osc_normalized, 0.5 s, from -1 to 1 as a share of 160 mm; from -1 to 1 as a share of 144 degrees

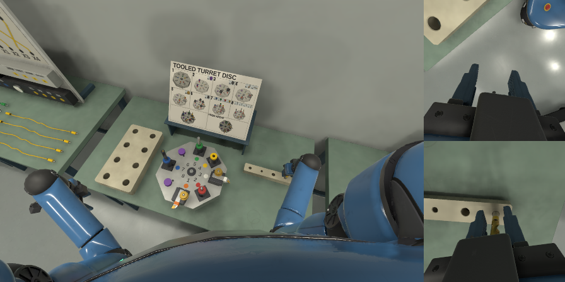R 367 -446 874, 20 -5 -98, -25 -97 0, 31. L 375 424 996, 0 0 -100, -97 -25 0, 52. Base. Head -11 58. Camera 98 -14 1742, 52 -10 -85, -20 -98 0

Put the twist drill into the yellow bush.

[-0.004, 0.000, -0.009, 0.000, 0.000, 0.000, 0.94, 0.000, 0.000, 0.000, 0.000, 0.000, 0.000, -0.10, 0.000, 0.000, 0.000, 0.000, 0.000]
